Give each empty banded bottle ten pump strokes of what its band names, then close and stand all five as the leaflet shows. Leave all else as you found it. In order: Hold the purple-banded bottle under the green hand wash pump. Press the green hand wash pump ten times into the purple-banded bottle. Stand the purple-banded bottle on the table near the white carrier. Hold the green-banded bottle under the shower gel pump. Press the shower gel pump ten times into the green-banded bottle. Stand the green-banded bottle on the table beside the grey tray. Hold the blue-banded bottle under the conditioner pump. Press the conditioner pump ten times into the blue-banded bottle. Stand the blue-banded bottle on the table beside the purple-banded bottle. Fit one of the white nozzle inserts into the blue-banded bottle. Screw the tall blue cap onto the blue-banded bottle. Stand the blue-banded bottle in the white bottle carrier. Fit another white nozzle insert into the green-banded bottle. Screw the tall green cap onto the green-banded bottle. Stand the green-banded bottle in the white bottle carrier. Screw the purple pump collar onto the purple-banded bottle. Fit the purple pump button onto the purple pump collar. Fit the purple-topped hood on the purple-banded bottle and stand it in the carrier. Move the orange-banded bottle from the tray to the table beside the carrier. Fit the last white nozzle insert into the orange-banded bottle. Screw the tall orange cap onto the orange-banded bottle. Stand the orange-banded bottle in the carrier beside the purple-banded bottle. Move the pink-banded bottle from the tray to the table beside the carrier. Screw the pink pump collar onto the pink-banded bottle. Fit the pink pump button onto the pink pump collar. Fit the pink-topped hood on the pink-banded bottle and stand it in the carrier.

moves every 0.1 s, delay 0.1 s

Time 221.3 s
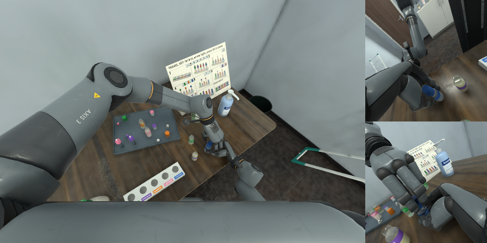C557 R534672319412540524527500596022t516525624i525563626m506562626r486543557e582611209 L533658319498600502426497567035t517479623i526427625m506428625r487460567e452559312 E500557

L503499499501442499500
L503499499500442500500
L502500500500453500500
L500501501501475500500
L499501501
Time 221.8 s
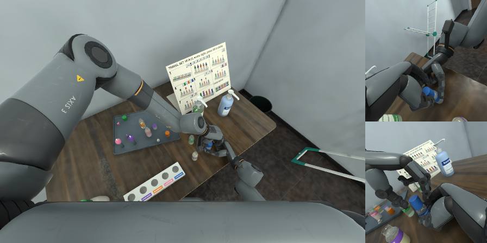C557 R534672319412540524527500596022t516525624i525563626m506562626r486543557e582611209 L534657319498600499404497470035t517479623i526428625m506428625r487460567e451544313 E500557

hold
L499500500
L500500500500496500500
L502500500500483500500
L502500500500476500500
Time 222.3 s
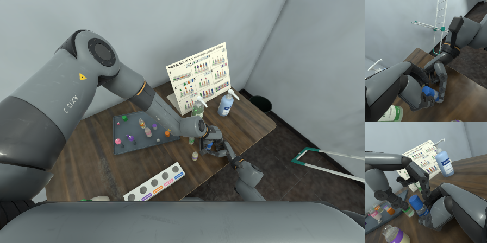C557 R534672319412541524527500596022t516524624i525562626m506562626r486543557e582611209 L534658319498600499408498462035t517479623i526428625m506428625r487460567e453543313 E500557

L500500500501484500500
hold
L499500501
hold
hold
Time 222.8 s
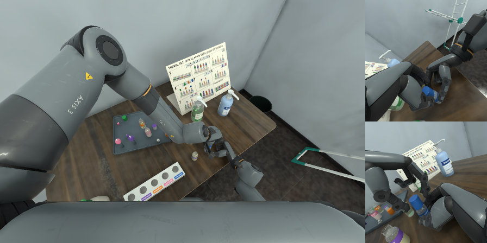C557 R534672319412540524527500596022t516524624i525562626m506562626r486543557e582611209 L534658319498600499419498442035t517479623i526428625m506428625r487460567e457541312 E500557

hold
hold
hold
hold
hold
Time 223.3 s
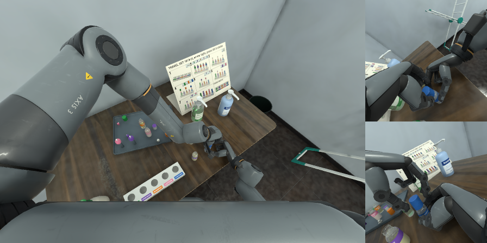C557 R534672319412540524527500596022t516524624i525562626m506562626r486543557e582611209 L534658319498600499419498442035t517479623i526428625m506428625r487460567e457541312 E500557

Rt507550475i498470486m500474486 L498499500
Rt508552473i497469486m500473485 L496498500t501490499i500505499m500505499r500500499
Rt508553472i497469485 Lt500499500i500502500m500502500r500500501
Lt500497500i500504500m500505500r500500501
L500500500t500498500i500503500m500504500
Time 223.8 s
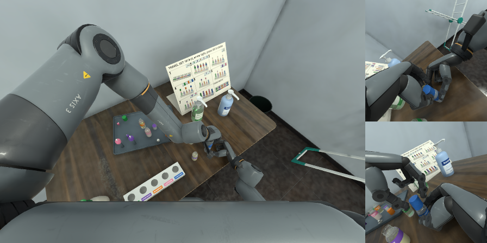C557 R534672319412540524527500596021t516524624i525562626m506562626r486543557e582611209 L533657319498600499419498442027t517474623i526430624m506430624r487460566e456541313 E500557

Lt500497500i500505500m500505500
Lt500497500i500504500m500505500
Lt500497500i500504500m500505500
Li500505500m500505500
Lt500502500m500499500
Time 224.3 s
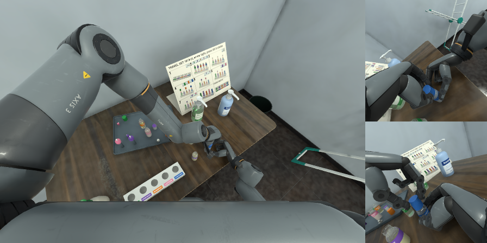C557 R534672319412540524527500596021t515524624i525562626m506562625r486543557e582611209 L533657319498600499419498442020t517473623i525436625m506437625r487460567e456541313 E500557

Lt501483495i499507497m500508496r500500498
Lt504465486i499515494m500516492r500500497
Lt505462483i499517493m500518491r500500497
Lt504468487i499516494m500515493r500500497
Lm500516493r500500497
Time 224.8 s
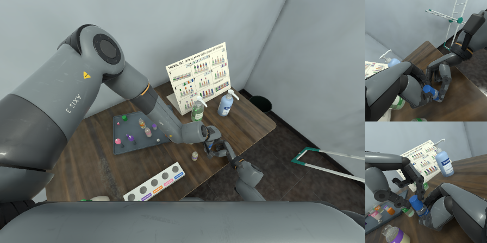C557 R534672319412540524527500596021t515524624i525562626m506562625r486543557e582611209 L533657319498600499419498442015t516469623i525438624m506439624r487460565e456541313 E500557

L500500500500501500500t505468486m500516492r500500497
L499500500500508500500t505467485i499517493m500517492r500500497
L499500500499516500500t505466484r500500497
L500500500499524500500t505466484i499518493m500517491
L500500500500530500500t506463482i498520492m500519490r500499498
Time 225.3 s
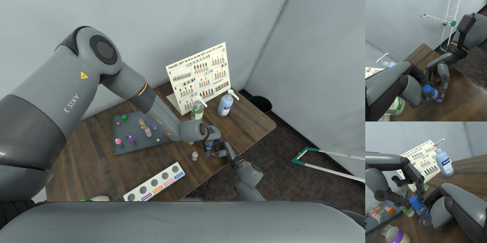C557 R534672319412540524527500596021t515524624i525562626m506562625r486543557e582611209 L533657319498600500412498453014t517469623i525438624m506439624r487460560e453542313 E500557

L499500500500533500500t506461480i498521491m500520489r500499498
L498500501499533500500t507458477i498523490m500522488
L498500501499527500500r500499499
L499500501499520500500
L500500500499511500500i498524489r500498499
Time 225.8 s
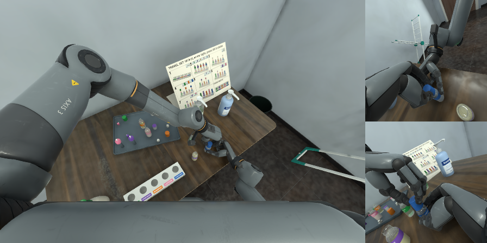C557 R534672319412540524527500596021t515524624i525561626m506562625r486543557e582611209 L533657319498600501400498508014t519469623i525437624m506439624r487459557e444551313 E500557

hold
hold
L499500500500500501500
Lt503459477
hold
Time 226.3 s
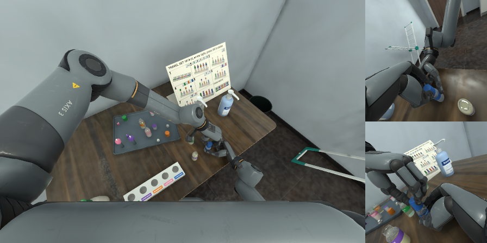C557 R534672319412540524527500596021t515524624i525561626m506562625r486543557e581611209 L533657320498600501402498518013t520468622i525437624m506440624r486457556e444553313 E500557

hold
L500500500500507500500
L499500500500515500500
L499500500500522501500t502459477
L500500501499526501500
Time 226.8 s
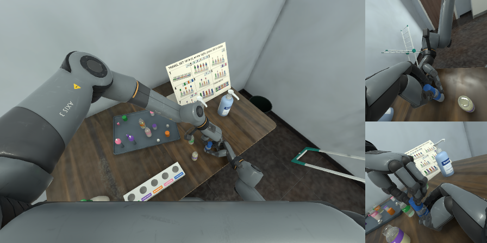C557 R534672319412540524527500596021t515524624i525561626m506561625r486543557e581611209 L533657320499600502404498528013t520468622i525437624m506440624r486457556e445554313 E500557

L500500501499523500500
L499499500500518500500
L499499500500510501500t501460478
hold
hold
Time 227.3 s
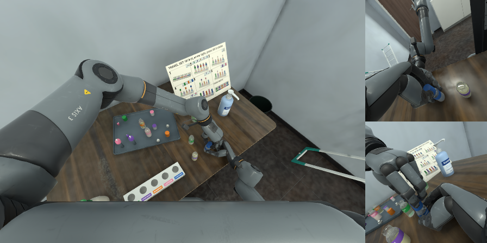C557 R534672319412540525527500596021t516523624i525561626m506561625r486543557e581612209 L533657320499600502420498560013t520468622i525436624m506440624r486457556e450558312 E500557

hold
L499499500500507500500
Rt508555471i497469486m500474486 L499499500500513500500t499460478
L500499500500510501500
L500500500500504501500
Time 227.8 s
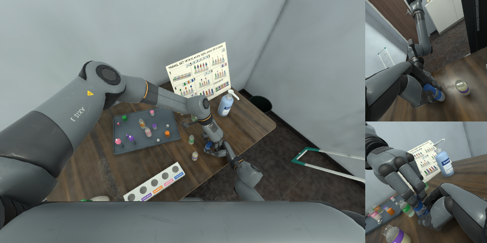C557 R534672319412540525527500596021t517523624i525561626m506560624r486543557e581612209 L532657320500600502426499567013t520468622i525436624m506440624r486457556e451559312 E500557

L500500500
hold
hold
Rt508557470i497469485m500474486
hold
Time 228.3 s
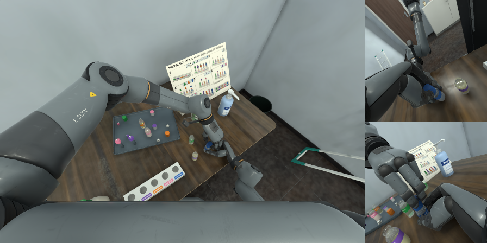C557 R534672319412540525528500596021t517523625i525560626m506559624r486543557e581612209 L533657320499600502428498569013t520468622i525436624m506440624r486457556e452559312 E500557

hold
L499500500500488500500t497460478
L499500500500477500500
L499500499500483500500
hold
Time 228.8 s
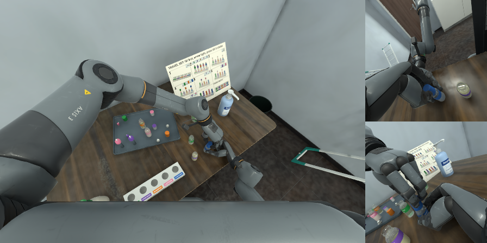C557 R534672319412540525528500596021t517523625i525560626m506559625r486543557e581612209 L533657320499600501416498555013t517468622i525437624m506439624r486457556e448558312 E500557

hold
hold
Lt503461479m500523487
hold
hold
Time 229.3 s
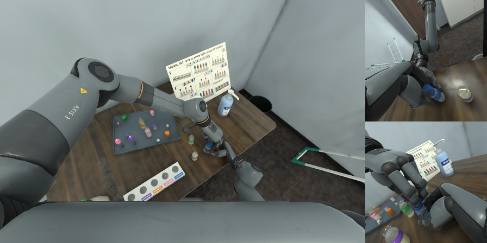C557 R534672319412540525527500596021t517523625i525560626m506559625r486543557e581612209 L533657319499600501413498550013t515467622i525437624m506438624r486457556e447557312 E500557

Rt507557471
Rt505548479i498477490m500482490r500499501
Rt501521494i500499497m500502497r500499505
Rt500494499i502518499m500519500r500497507
Rt499488499i502521499m500522500r500498507
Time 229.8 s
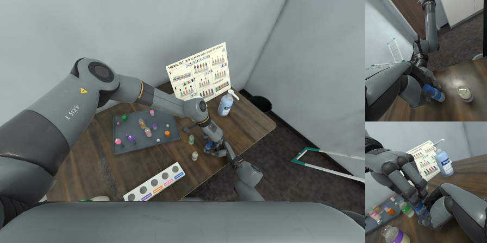C557 R534672319412540525527500596022t517523625i525562626m506561624r487542558e581612209 L533657319499600501413498550013t515467622i525437624m506438624r486457556e447557312 E500557

Rt499484499i502519499m500521500r500499505
Rt500491500i501508500m500508500r500500503 L500499500t512462480i498521490m500526485
Ri500501500m500501500
Rt500501500 Lt519462481i499518492m500527485
L500500500
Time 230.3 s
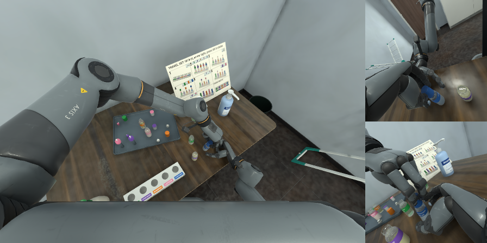C557 R534672319412540524527500596057t517510624i527583625m506583624r487540566e581611209 L532657319499600501414498551011t504467620i525442623m506436625r486457556e447557312 E500557

Ri500499500 Lt518460479
L500494500
L500486500
L500475500t513459478i498522490m500524486
L499466499
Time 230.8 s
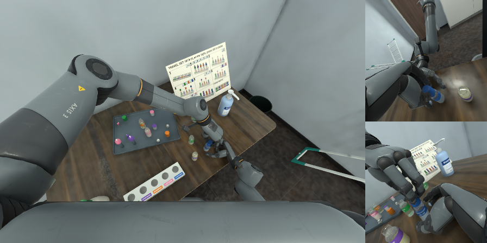C557 R534672319412540524527500596055t517511623i527582625m506583624r487540566e581611209 L532654320499600502414498551013t513469622i525439624m506439624r486457556e447555313 E500557

L493465496500500499500
L485471491t509458477m500522487
L473475484499500499500
L462477478499500499500
L456481473499500498500
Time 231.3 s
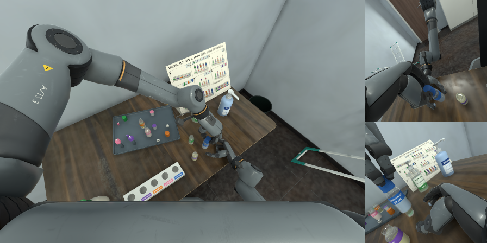C557 R534672319412540524527500596055t517511623i527582625m506583624r487540566e581611209 L525637315500600502414499551014t518469623i525438624m506440624r486457556e436540313 E500557

L453488471
L451498470499500499500
L451507470498500499500
L458512474498500499500
L468514480499501499500
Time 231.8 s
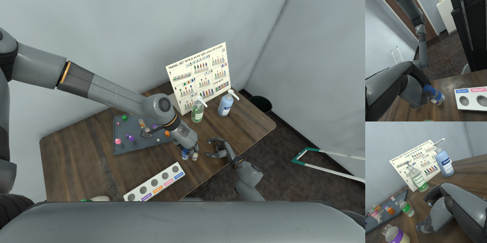C557 R534672319412540524526500596055t517511623i527582625m506583624r487540566e581611209 L500633300504600501414503550013t518469623i525438624m506440624r486457556e411533304 E500557

L480520487
L491525494499500500500
L497525498
L499520499
L499511500
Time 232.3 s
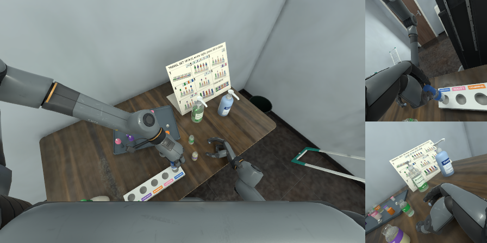C557 R534672319412540524527500596055t517511623i527582625m506583624r487540566e581611209 L490644294505600500414505551013t518469623i525438624m506440624r486457556e403541300 E500557

Lt505458477m500520488
hold
hold
hold
hold
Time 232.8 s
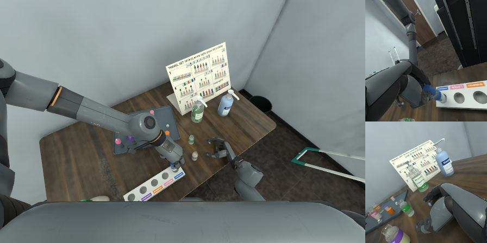C557 R534672319412540524527500596055t517511623i527582625m506583624r487540566e581611209 L490647294505600500414505551014t517469622i525438624m506440624r486457556e404543301 E500557

hold
hold
L501504500500500499500
L503508500
L503510500
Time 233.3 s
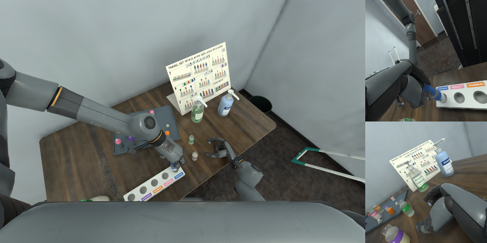C557 R534672319412540524527500596055t517511623i527582625m506583624r487540566e581611209 L490648294506600500414505551014t517469622i525438624m506440624r486457556e403544301 E500557

L501511500
L500511500
L500509499
L500505500
hold
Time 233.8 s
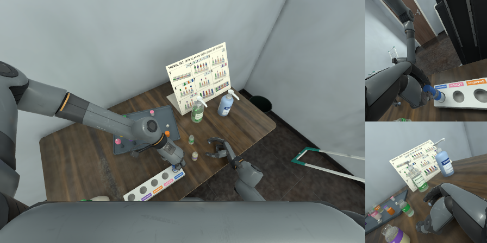C557 R534672319412540524527500596055t517511623i527582625m506583624r487540566e581611209 L491653294506600500414505551014t517469622i525438624m506440624r486457556e405548302 E500557

hold
hold
hold
hold
hold
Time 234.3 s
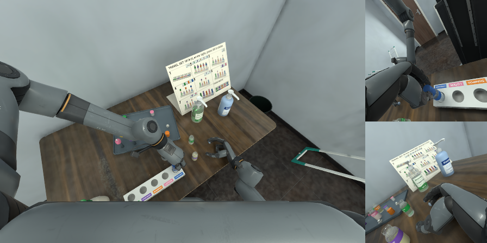C557 R534672319412540524527500596055t517511623i527582625m506583624r487540566e581611209 L491654294506600500414505551014t517469622i525438624m506440624r486457556e405549302 E500557

L500503500
L500505500
L500506499
L500506500t505467486i499518493m500516492
L500504500t501488497i500506498m500506498
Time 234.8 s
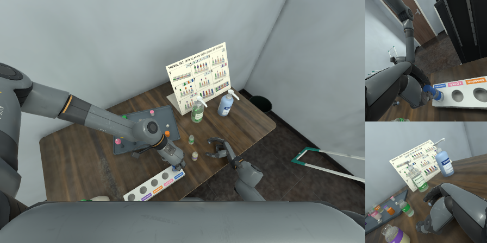C557 R534672319412540524527500596055t517511623i527582625m506583624r487540566e581611209 L491656294506600499414505551014t517469622i525438624m506440624r486457556e405550302 E500557

L500502500t500501500i500499500m500499500
Lt500501500i500499500m500499500
Lt500501500i500498500m500499500
Lt500501500i500498500m500498500
Lt500505500i501495500m500494500r500501502
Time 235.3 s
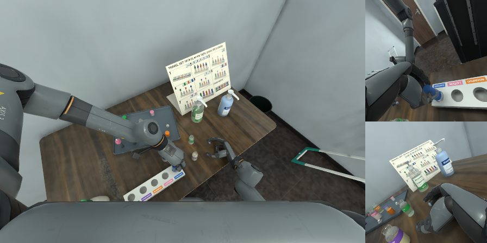C557 R534672319412540524527500596055t517511623i527582625m506583624r487540566e581612209 L491656294506600500414505551019t517472623i525436624m506438624r486457556e405551302 E500557

Lt500509500i501490500m500489500r500502505
Lt500506500i501493500m500492500r500503506
Li500498500r500502507
L500498500t500496500i500503500m500503500r500501506
L500491500t500495500i500504500m500505500
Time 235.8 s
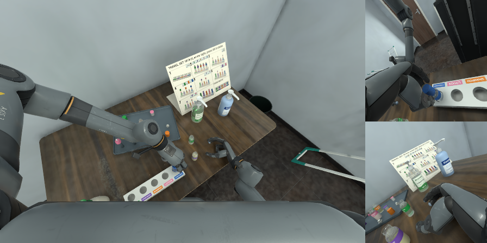C557 R534672319412540524527500596055t517511623i527582625m506583624r487540566e581611209 L491657294506600500414505551035t517479623i526427624m506428624r487460563e405551302 E500557

L500484500500499500500i500504500
L499481501500496500500t500497500i500504500m500504500
L499482504500491499500i500504500
L497492515500486499500t500501500i500499500m500501500
L493503527500482499500t501489498i500505499m500505498r500500499
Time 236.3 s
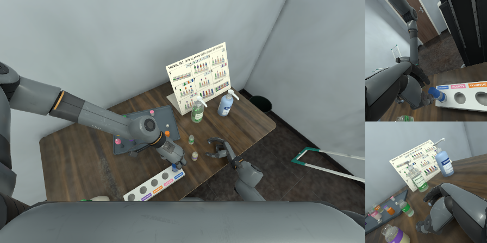C557 R534672319412540524527500596055t517511623i527582625m506583624r487540566e581611209 L491649295506600500411506544024t517474623i525433624m506434624r487460567e402545300 E500557

L490511542501475499500t500500501i500501500m500500501r500499500
L488515554501468499500t500494499i500503500m500503499
L486516560501464499500t501483495i499509498m500508497r500500498
L485516561502462499500t500502500i500499500m500498500r500501500
L485516561502463499500i500496501
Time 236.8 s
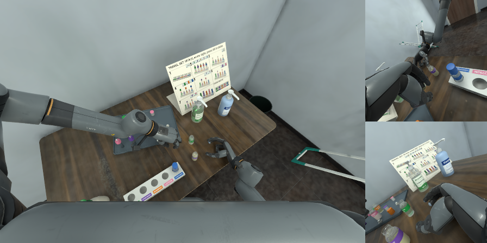C557 R534672319412540524527500596055t517511623i527582625m506583624r487540566e582611209 L486654319507600504400507494009t517464622i525438624m506439623r487459566e396552294 E500557

L486517561502464499500t499511503m500494502
L488516558502465499500
L489513551502468500500
L492509538502477500500e512511507
L496506522502486500500
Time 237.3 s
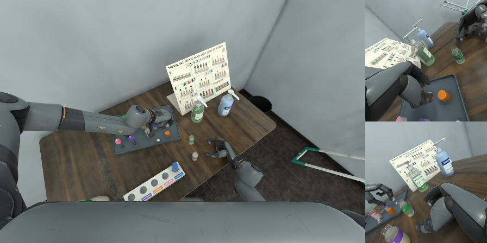C557 R534672319412541524527500596055t517511623i527582625m506583624r487540566e582611209 L478663352504600509426509433021t517472623i525434625m506435624r487460566e398563294 E500557

L499503511502493500500
hold
hold
L501499500500500500500
hold
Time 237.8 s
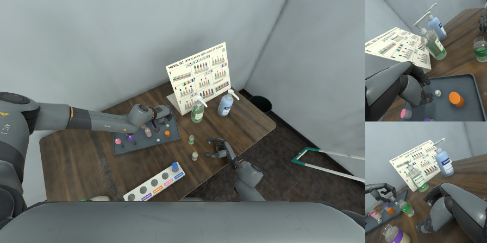C557 R534672319412540524527500596055t517511623i527582625m506583624r487540566e582611209 L477664358503599511435510424021t517472624i525434625m506435624r487460566e401565295 E500557

hold
L500500499
hold
hold
hold
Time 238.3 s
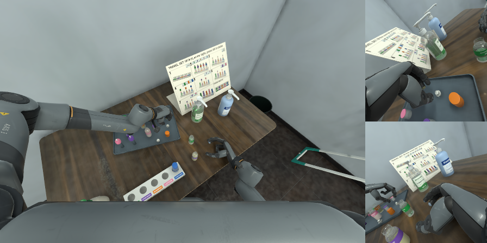C557 R534672319412540524527500596055t517511623i527582625m506583624r487540566e581611209 L477664358503599511435510424021t517472624i525434625m506435624r487460566e401565296 E500557

hold
hold
L502505497
L504511495
L504516495
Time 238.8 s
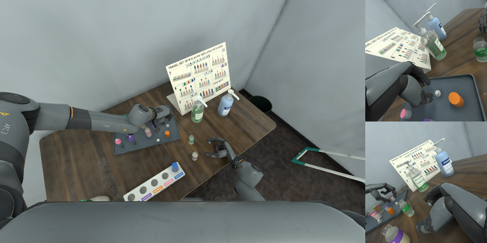C557 R534672319412540524527500596055t517511623i527582625m506583624r487540566e581611209 L477665357503599511435510424021t517472624i525434625m506435624r487460566e401566295 E500557

L502518496
L500516498
L500512499
L500506500
hold
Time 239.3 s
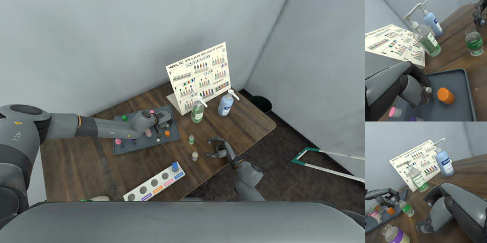C557 R534672319412540524527500596055t517511623i527582625m506583624r487540566e582611209 L478674356503599511435510424021t517472624i525434625m506435624r487460566e403574293 E500557

hold
Lt500497500i500503500m500502500
Lt500495500i500505500m500504500
Lt500495500i500505500m500505500
Lt500495500i500505500m500505500
